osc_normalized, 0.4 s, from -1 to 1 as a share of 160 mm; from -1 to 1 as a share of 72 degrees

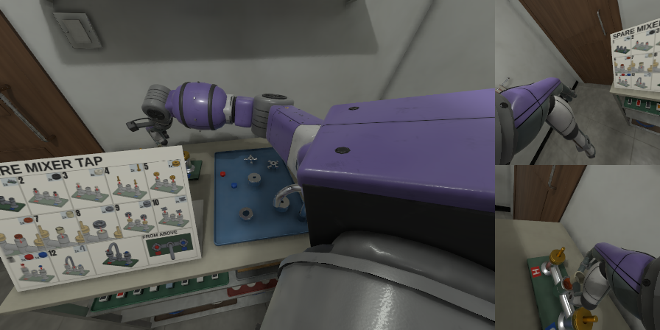R 637 -333 117, 0 0 -100, 96 -27 -1, 11, tips 18 29 106, 18 64 108, 6 45 65, -11 42 57. L 402 291 319, 0 0 -100, -100 0 0, 96, tips 15 12 123, 21 -106 124, 4 -106 125, -13 -107 122. Base. Head -60 43. Camera 124 -72 483, 37 -64 -68, -86 -51 0

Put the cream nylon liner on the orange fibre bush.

[0.016, 0.013, -0.089, 0.000, 0.000, 0.000, 1.00, 0.000, 0.000, 0.000, 0.000, 0.000, 0.000, 0.000, 0.000, 0.000, 0.000, 0.000, 0.000, 0.000, 0.000, 0.000, 0.000, 0.000, 0.000, -1.00, 0.000, 0.000, 0.000, 0.000, 0.000, 0.000, 0.000, 0.000, 0.000, 0.000, 0.000, 0.000, 0.000, 0.000, 0.000, 0.000, 0.000]
